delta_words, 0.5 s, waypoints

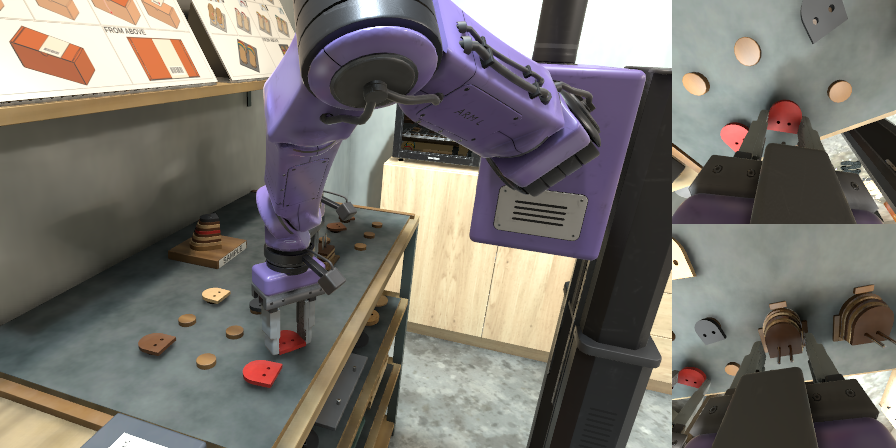R -46 390 786, 0 100 1, 32 -1 95, 58. L -54 410 589, 0 100 0, 83 0 56, 44. Base. Camera 443, 2 36 93, 100 -4 0

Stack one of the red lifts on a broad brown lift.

R right 1 up 18 away 2 ccw 1 L up 16 away 6 tipaway 0 close 2 B500500500
